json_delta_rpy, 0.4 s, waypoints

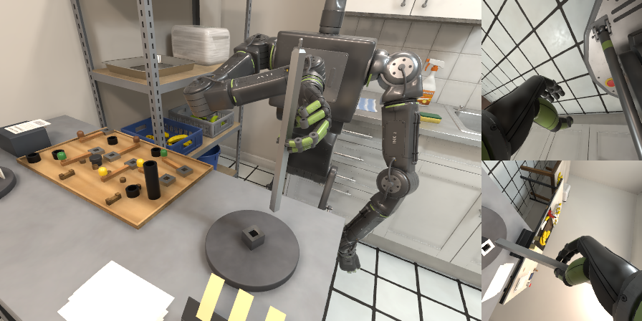R 478 50 1121, 83 -38 -42, 42 91 1, 11, tips 15 35 124, 23 61 124, 6 60 125, -10 43 56, -22 42 51. L 44 283 461, -87 4 -49, -47 -39 79, 50, tips 15 -14 125, 21 -79 126, 4 -80 125, -12 -80 122, -28 -82 109. Base. Camera 904 159 1327, -77 -37 -51, -47 88 7

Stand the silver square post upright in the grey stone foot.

{"right": {"position": {"x": 27.9, "y": -16.8, "z": -28.4}, "rotation": {"roll": -0.9, "pitch": 0.0, "yaw": 1.2}, "grip": 0.00, "thumb": {"thumb_x": 0.1, "thumb_y": 21.0, "thumb_z": -8.0}, "index": {"index_x": -1.3, "index_y": -10.1, "index_z": -3.6}, "middle": {"middle_x": -0.5, "middle_y": -12.6, "middle_z": -6.2}, "ring": {"ring_x": -0.2, "ring_y": -0.2, "ring_z": -0.1}, "little": {"little_x": 0.5, "little_y": -0.4, "little_z": 0.3}}, "left": {"position": {"x": 0.1, "y": -0.1, "z": 0.0}, "thumb": {"thumb_x": 0.4, "thumb_y": 0.6, "thumb_z": -0.4}, "index": {"index_x": 0.0, "index_y": -0.2, "index_z": 0.0}, "middle": {"middle_x": 0.1, "middle_y": 0.7, "middle_z": 0.1}, "ring": {"ring_x": 0.0, "ring_y": 0.2, "ring_z": 0.0}, "little": {"little_x": 0.1, "little_y": 0.1, "little_z": 0.0}}}
